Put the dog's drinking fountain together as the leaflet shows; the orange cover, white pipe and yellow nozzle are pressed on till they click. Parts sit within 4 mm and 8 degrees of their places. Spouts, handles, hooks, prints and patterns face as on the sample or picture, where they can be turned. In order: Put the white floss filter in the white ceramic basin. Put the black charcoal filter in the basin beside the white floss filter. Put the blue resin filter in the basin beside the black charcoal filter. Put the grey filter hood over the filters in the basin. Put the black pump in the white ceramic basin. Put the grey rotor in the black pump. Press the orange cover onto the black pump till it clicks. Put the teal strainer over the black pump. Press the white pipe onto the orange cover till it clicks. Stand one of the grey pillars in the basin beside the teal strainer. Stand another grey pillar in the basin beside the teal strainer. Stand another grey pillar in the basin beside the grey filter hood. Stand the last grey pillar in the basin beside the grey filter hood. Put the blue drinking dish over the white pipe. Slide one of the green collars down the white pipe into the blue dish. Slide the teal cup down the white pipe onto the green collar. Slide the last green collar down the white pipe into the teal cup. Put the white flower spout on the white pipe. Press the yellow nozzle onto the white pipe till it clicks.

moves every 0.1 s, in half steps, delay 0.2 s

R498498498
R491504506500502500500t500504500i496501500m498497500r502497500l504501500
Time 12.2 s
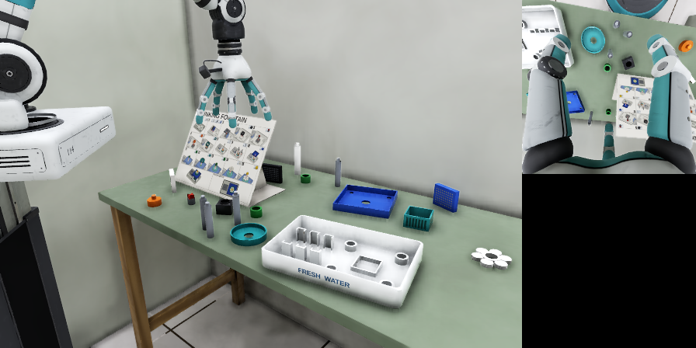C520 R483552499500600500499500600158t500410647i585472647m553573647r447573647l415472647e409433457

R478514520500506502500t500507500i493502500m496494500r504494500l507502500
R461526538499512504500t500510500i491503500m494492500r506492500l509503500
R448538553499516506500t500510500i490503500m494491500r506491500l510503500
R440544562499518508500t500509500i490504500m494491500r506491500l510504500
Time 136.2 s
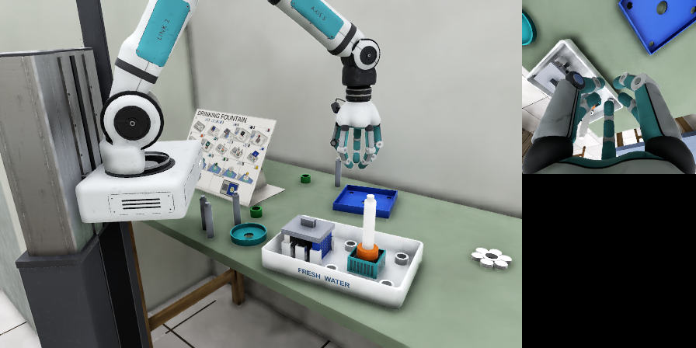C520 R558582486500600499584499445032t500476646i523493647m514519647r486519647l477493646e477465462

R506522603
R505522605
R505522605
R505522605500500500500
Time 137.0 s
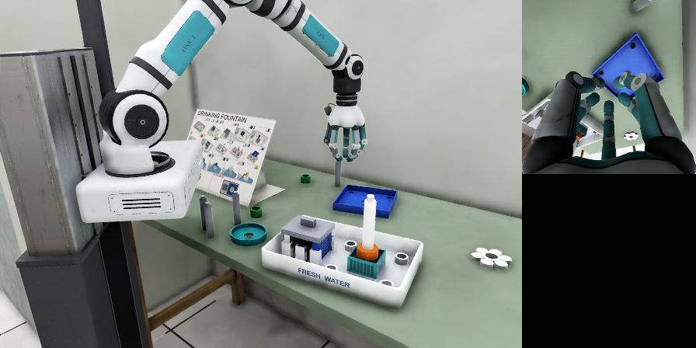C520 R561592529500600498584499445032t500476646i523493647m514519647r486519647l477493646e487478482

R507522597
R506520589
R502514565
R501506541
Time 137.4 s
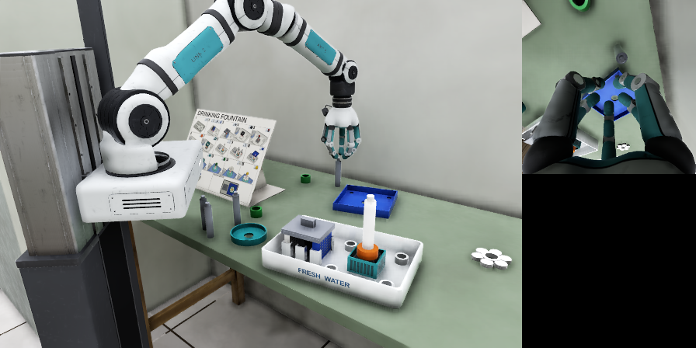C520 R563597551500600498584499445032t500476646i523493647m514519647r486519647l477493646e491491494

R499500516
R499498504
hold
R498498498
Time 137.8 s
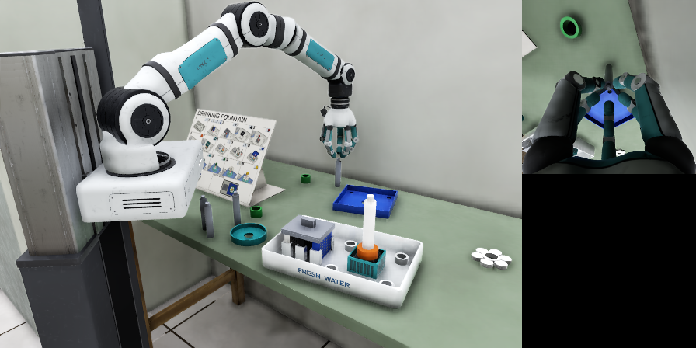C520 R564599562500600499584499445032t500476646i523493647m514519647r486519647l477493646e492499500

R496502497
R496518497502500500500
R497534495
R499540496502500500500
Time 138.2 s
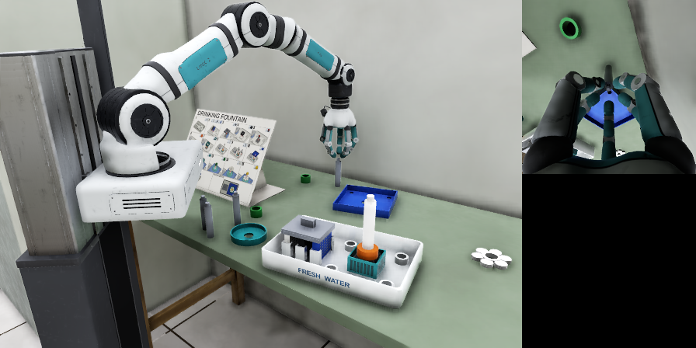C520 R564600562500600499584499445032t500476646i523493647m514519647r486519647l477493646e492499500

R498534498502500498500
R496520497
hold
hold
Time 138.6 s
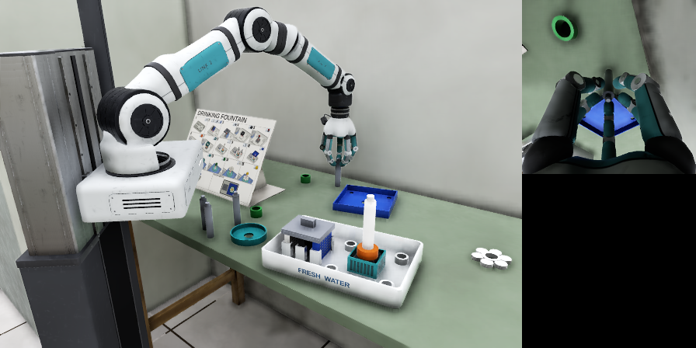C520 R564608562500600500584500445032t500476646i523493647m514519647r486519647l477493646e494502501

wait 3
Rt500502500i496501500m498497500r502497500l503501500
Rt500506500i493502500m496495500r504495500l506502500
Rt500509500i490503500m494492500r506492500l509503500
Rt500511501i489504500m493491500r507491500l511503500
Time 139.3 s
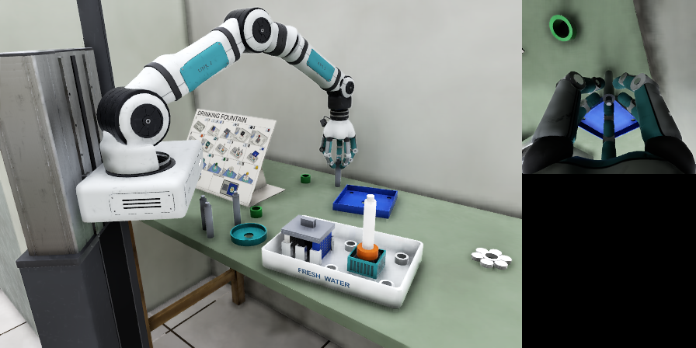C520 R563609562500600500584500445027t500478646i520493647m513517647r487517647l479493646e494502501

Rt500505501i494502500m496495500r503495500l505501500
Rt500500499i497501498m498498498r502498498l502501499
Rt500510492i483506488m490486488r510486488l516505489
Rt500520486i472509478m483476478r518476478l527509479
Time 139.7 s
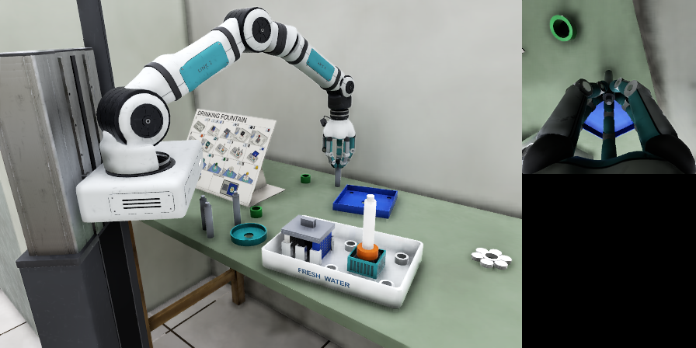C520 R563608562500600500584500445016t500484648i515495649m509513649r490513649l484495648e494502501

Rt500526481i465512469m479471470r522470470l535511470
Ri465512469m479471470
R498486498l534511471
R498468498m479471471r522470470
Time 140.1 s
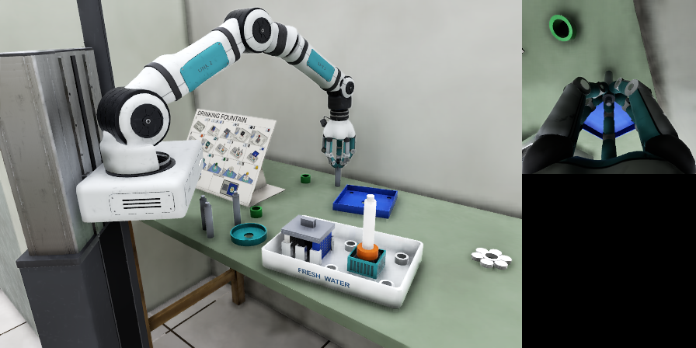C520 R563609562500600500584500445013t500486645i513496646m508511646r492512646l486496646e494502501

R498448489
R496436479
R495440458
R495456430
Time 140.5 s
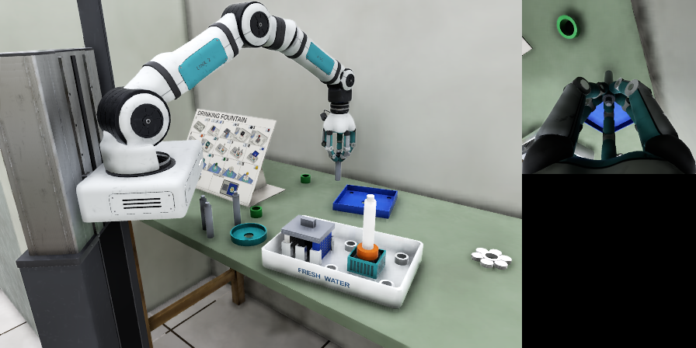C520 R563601561500600500584500445013t500486645i513496646m508511646r492512646l486496646e493499499

R494472409
R492484399
R491494395
R493496393
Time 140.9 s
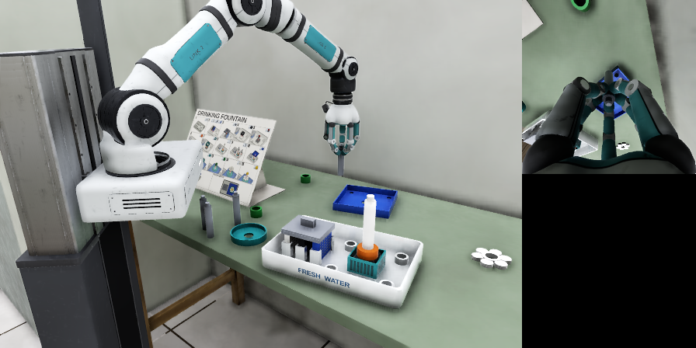C520 R562593543500600501584500445013t500486645i513496646m508511646r492512646l486496646e489484488

R493494393
R493494393
R491494395
R491494395
